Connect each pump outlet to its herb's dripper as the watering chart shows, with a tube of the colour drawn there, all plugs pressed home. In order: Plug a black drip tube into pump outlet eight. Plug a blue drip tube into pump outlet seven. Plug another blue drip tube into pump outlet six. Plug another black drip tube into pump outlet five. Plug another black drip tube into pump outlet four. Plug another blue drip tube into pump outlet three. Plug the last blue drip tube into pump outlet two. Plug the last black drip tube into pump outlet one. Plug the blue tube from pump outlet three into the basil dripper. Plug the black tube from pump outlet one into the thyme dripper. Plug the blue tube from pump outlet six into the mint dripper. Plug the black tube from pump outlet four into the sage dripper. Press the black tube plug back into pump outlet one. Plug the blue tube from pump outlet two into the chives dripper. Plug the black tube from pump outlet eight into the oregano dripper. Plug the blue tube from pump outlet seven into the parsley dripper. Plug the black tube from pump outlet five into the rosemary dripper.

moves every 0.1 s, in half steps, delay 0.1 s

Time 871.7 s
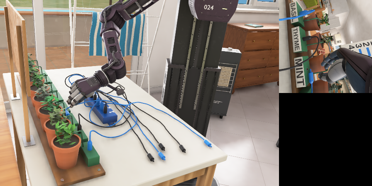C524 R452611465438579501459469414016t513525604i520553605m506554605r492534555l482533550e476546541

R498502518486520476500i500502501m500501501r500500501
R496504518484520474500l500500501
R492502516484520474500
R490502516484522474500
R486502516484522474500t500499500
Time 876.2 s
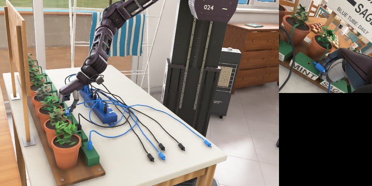C524 R444621471495599484411489456014t512527604i520554605m505552604r492535550l482534545e476546547

R504500490504496492500m500501501l500500501
R504502496t500499500l500500501
Rm500501500r500500502l500500501
R502502500
Rr500499502l501499502
R502502500l501499502
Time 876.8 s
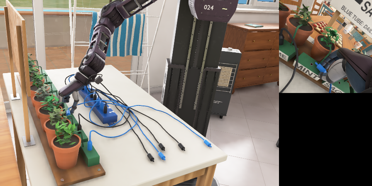C524 R445622470500599486412494454017t512525604i520554605m505554605r492535554l481534547e474544544

Rt501499501
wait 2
R502502498t500499500l500500501
R502500498t501514496i499492498m500493498r500500499l500499500
Rt503528488i498486495m499486494r500500498l500500498
Rt505534482i497482493m499484492
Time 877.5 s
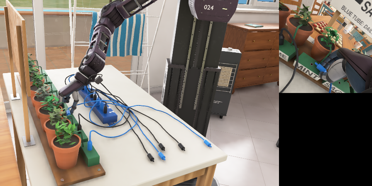C524 R445622470500599486412494454009t512530603i520552605m505551604r492534554l482533549e474544544

R500498502t504526487i498485494m499488494r500500498l501500498
R500498504t503518493i498487496m500490496r500500498l501501498
R498498506t502511496i499492497m500494497r500500498
R498498506t502508497i499494498m500496498r500500498l500500498
Rt501505499i500496499m500497499r500500498l500500498
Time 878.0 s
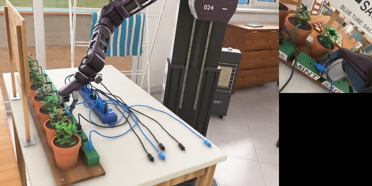C524 R444622471500599486411494454009t512530604i520552605m505551604r492534551l483534546e474544545

Rt501503499i500497499m500499499r500500498
Rt501503499m500499500
R502500500t501502499i499498499r499501499
Rt501504499i499497499
Rt501507498i499495499m500497499
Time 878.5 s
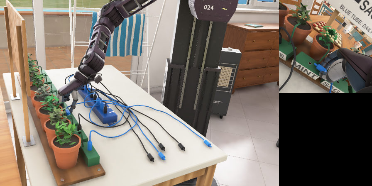C524 R444622471500599486411494454011t513528604i520552605m505551605r492534549l482534544e474544545

Ri499496499m500498499l500501500
R502498500t500502500i500499500m500499500l500501500
Rt500498500i500502500m500502500l500499500
Rt500497500i500503500m500503500l500499500
hold
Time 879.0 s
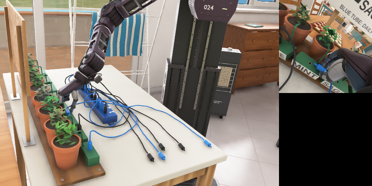C524 R444622471500599486411494454013t512527604i520553605m505552605r491534549l482534544e474544545

hold
Rt500498500m500501500r500500502l501500501
Ri500501500m500501500l501499502
Rr501498503l500499504
Rm500501500r500498503
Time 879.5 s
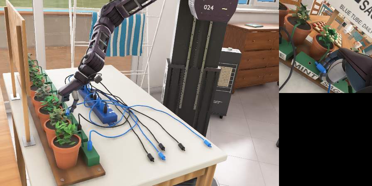C524 R444622471500599486411494454018t512524604i520555605m505554605r491534551l482533546e474544545

Rt500499501l500500503
R504498496m500501501r500500502
R506498494
R506500492
Rr500501501l500500501
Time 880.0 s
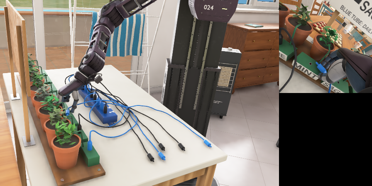C524 R445622470500599486412494454020t512523605i520555605m505556606r492533554l482533549e474544544

R504502496
R502504498
Rr500500501
R502502500
hold
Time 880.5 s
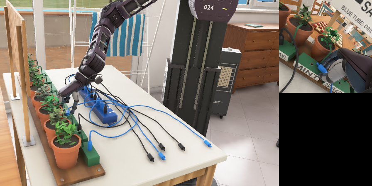C524 R445622470500599486412494454020t512523605i520555605m505555605r492533555l482533550e475545544

Rm501500499
Rt501500499
Rt501505500i500496500m500495500
Rm500496501
Rt500504500i500495500m500496500
Rt502515495i499494498m500495497r500501499l501500499
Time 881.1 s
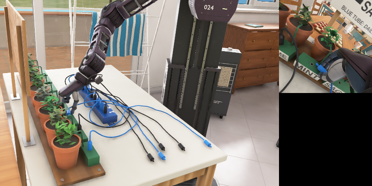C524 R445622470500599486412494454014t513525605i520552605m505552605r492533556l482533550e475544544

Rt504530485i498487494m499488493r500500498l501500498
Rt504533482i498486493m499488493r500500497
Rt504531484i498488495m499491495l501500498
Rt505536480i498484494m499487494r500500498l501500498
Rt505537479i497484493r500500498
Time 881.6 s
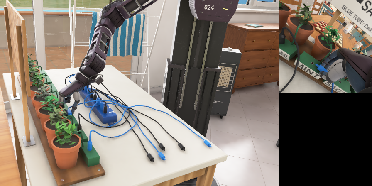C524 R446622470501599486412494454009t513528604i519549604m505548603r492533553l483533548e475545544

Rt505534481i497485493m501488494r500500498l500500498
R498496496t503529486i497488495m503492496r500500498l500500498
R500490498t501524490i501491497m502495498r500500498l500500498
R502480502t500521492i500494498m499496499r500500498l500500498e488480506
R506470506t499516494i500495498m500497499r500501498
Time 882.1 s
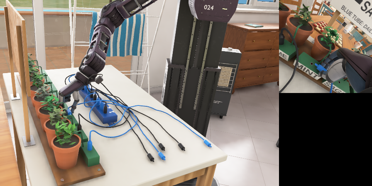C524 R445621470500599486411494454009t513528604i519550605m505549604r492533549l482533545e474543545

R514464510t499509497i500497499m500498499l500501499
R520460512t498504499i500498499m500498499
R522460510t499505499i499496499m500495498r499501499
R520466508t500511497i499494498m500493497l500501500
R514476506t502519493i498491497m499490495
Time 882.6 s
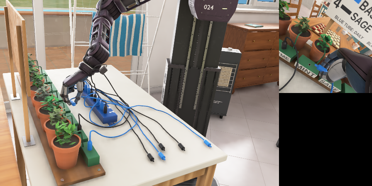C524 R449612473500599486411493454010t512528604i520550605m506551605r492535548l482534544e471537549

Rt502516495i499494498m499492497r500501499l500501499
Rt501514495
R502498498t502515494m500492496r500501499
Rt502516494i499493497m500491495
hold
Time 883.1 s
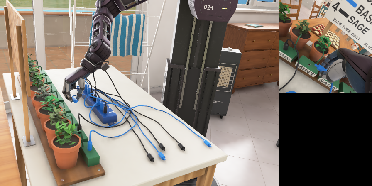C524 R450610473500599486412493454009t512528604i520550605m505550604r492536547l482535543e470535550

Rt501517494
Rt502519492i498492497m499490495
Rt502521491i498491497
hold
Rt502522491i498489496m500489495
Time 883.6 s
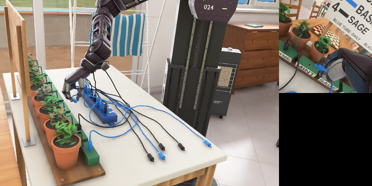C524 R450610473500599486412493454009t513529604i520550605m505550604r492536547l482535543e470535550

Rt503525489i498487495m500487494
R504496498502494506500t505536478i497481491m499481489
R506490496502488514500i497482491
R508488496502482522500t505536479i497481491m498481489
R508486496504478528500t505535480e500502502
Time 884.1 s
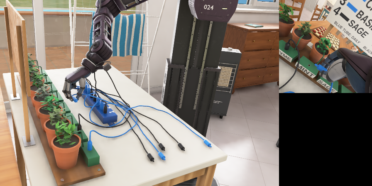C524 R450609473495599486415488449008t512530604i519549605m505550604r492536547l482535543e470535550

R508488494504476532500t505533482i497482492e502504502
R508490494504476534500t504531484i498484493m499483491e504506502
R508492496504476532500t504529486i498485494m499484492e506508504
R506492496504474532500t503527487i498487494m499486492e506508506
R506494496504474532500t503525489i497488495m499487493e506508506
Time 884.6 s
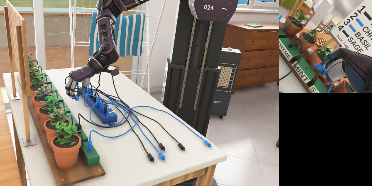C524 R451606472471595486433469432008t513529604i520549605m505549604r492536547l482535543e471536551

R506496496504474532500t502523491i498489496m501488494
R506496498504476532500t502523490i497488495
R506496498504474534500t502524490m502488494e504506504
R506498498504474534500t501523491i497489496m499489495
R506498496504474532500t500522491i498490496m498490495
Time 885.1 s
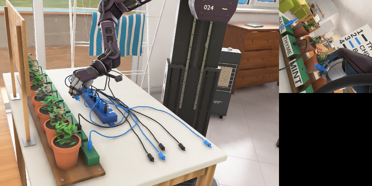C524 R451605471449583480461456419008t514528604i520549605m506548604r492536547l482535543e472538553

R506498496504474532500
R504498496504474532500t499518493i499492497m499492496
R504498498504474532500t498514495i499494498m500494497e498498498
R502498498504474530500m500493497
R504498496504472532500t498515495i499493498
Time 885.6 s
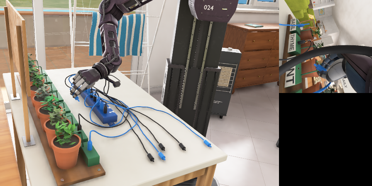C524 R451604470432566467497453412009t513528604i520549605m506549604r492536547l482535543e472539553

R504500496506474532500t499516494i499493497m499492496
R504498496506474532500t499517494i499492497
R502498496504472530500
R500500496504472530500t499519493i498492497m500491496
R500500494506472530500t500520492m500490495
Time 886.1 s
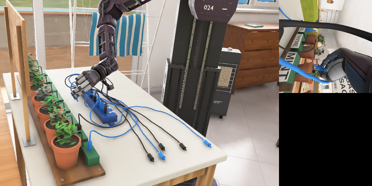C524 R451603469426548453530460413009t513528604i520549605m505549604r492536547l482535543e472538552

R500502494506474530500t502522492i498491497m500492497
R500502494504472530500
R500502494504472530500
R500502494504472530500
R498506492504472530500t501518493i499491497m499492497
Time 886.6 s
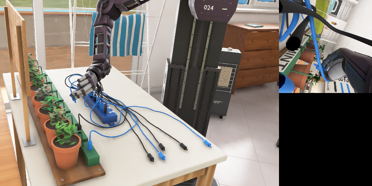C524 R451603467429531437558475422008t514529605i520550605m506550605r492536547l482535543e471537549

R498508492504472530500t500516494i499492497m499493497
R496508490504474528500t500514496i499493498m499494498
R496508490504478524500t500514495
R494514486502486516500t500515495
R494518480t500514495m500493497
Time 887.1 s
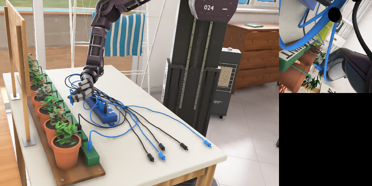C524 R450605464436520426575492434009t514529605i521550606m505550605r492536547l482535543e470538545

R498514484t500512496i498494498m500494498
R502506492498498500500t499509497i499495498m500496498
Rt499506498i499496499m500497499r500500501l500500501
Rr500500502l500499502
Rt499508498m500496499
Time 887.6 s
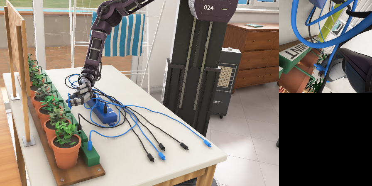C524 R450608462438518424576492436010t514528605i520550606m506550605r492536547l482535543e472542542

Rt499509497i499495498
hold
Rt499508498i499496499
hold
Rt500511497i499495498m499495498
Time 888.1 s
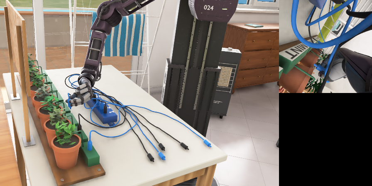C524 R450608462438518424576492436010t514528605i520550606m506550606r492536549l482534545e472542542

Rr500500499l500501499
Rt499509497i499496498m499496498
Rt499508498i499496499l501500500
R502506498t499510497i499495499r500500501
R502514498500500498500t500512496i499494498m500495498
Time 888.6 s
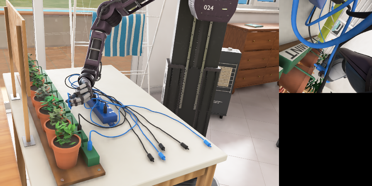C524 R450608462438518424576492436010t514528605i520550605m505549605r492536548l482535544e472542542

R502522498r500500499l500500499
R500526498t500511497l500501499
R502526500
R502522500t500512496
R504516500
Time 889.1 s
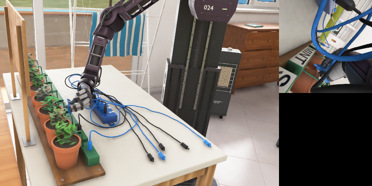C524 R450614462438519424576491436009t514528605i520550605m505549605r492536547l482535543e476547539

R502510500t500511497
hold
hold
hold
Rt500510497i499495499
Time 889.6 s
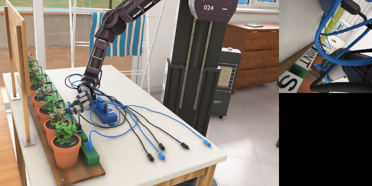C524 R450616462438519424576491436009t514528605i520550605m505549605r492536547l482535543e478550537

Rm500496499
hold
Rt499508498i500496499m500497499r500500501l500499501
Rt499507498r500500502
Rl500499502
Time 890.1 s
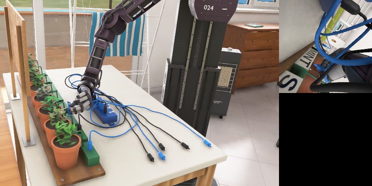C524 R449616462438519424576492436010t514528605i520550606m505549606r492536548l482534544e478549537

Rt499506498r500499502
Ri499497499m500498499r500499502l501500502
Rt499505499r500499502
Rr500500502l501499502
Rt499507498i500496499m500497499
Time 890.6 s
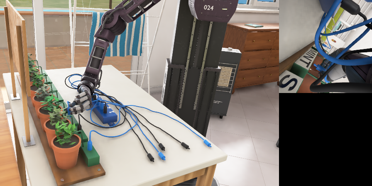C524 R449616462438519424576492436010t514527605i520550606m505549606r492534551l482534546e478549537

hold
Ri500497499
Rt499506499m500498499
R504500500500500502500t499505499
R506504500500502506500
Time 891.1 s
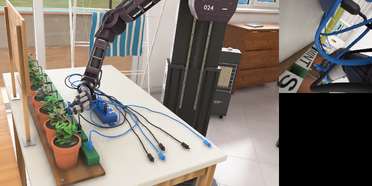C524 R450616462438519424576492436010t514527605i521550606m505550605r492535552l483533547e478550537

R506506502500502506500r500500501
R504508502i499498499l500500501
R502506500500500502500t499505499
R502506500
Rr500499501
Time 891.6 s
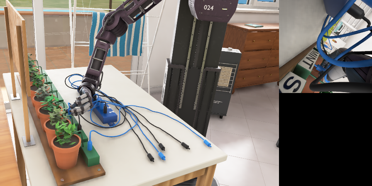C524 R450618462437517424576494435010t513527605i520550605m505550605r492535553l482533548e479551537

hold
hold
R502500498t500509498i499496499m500497499
Rt501515495i499493498m500494497r500501499l500500499
R502502500t502521492i498490497m500491496r500500498l500500498
